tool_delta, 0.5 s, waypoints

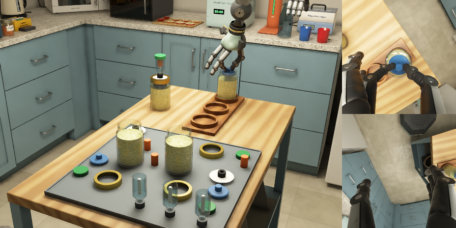R 546 283 1740, 0 100 0, -60 0 -80, 126, tips 0 -75 145, 23 74 147, 0 74 147, -23 74 147. L 230 467 1519, -9 97 21, 92 0 40, 14, tips 0 17 144, 23 -82 143, 0 -14 146, -23 -84 142. Base. Camera 615, 0 40 92, 100 -1 0

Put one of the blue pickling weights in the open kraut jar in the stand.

R500500500500500500500 L499500507500500500487t500496498i500500500m500507498r500500500 B500500500
